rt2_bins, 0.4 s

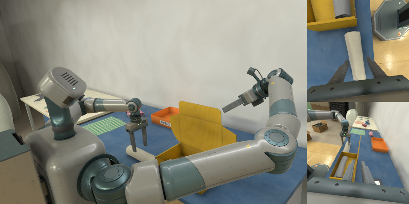R 726 -158 362, -1 82 -58, 100 2 0, 25. L 544 308 88, 0 0 -100, -100 -2 0, 71. Base. Camera -156 -707 751, 61 73 -31, 74 -66 -11

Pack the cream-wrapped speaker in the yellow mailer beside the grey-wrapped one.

0 128 128 128 128 128 128 205 131 127 121 128 128 128 89 128 128 128
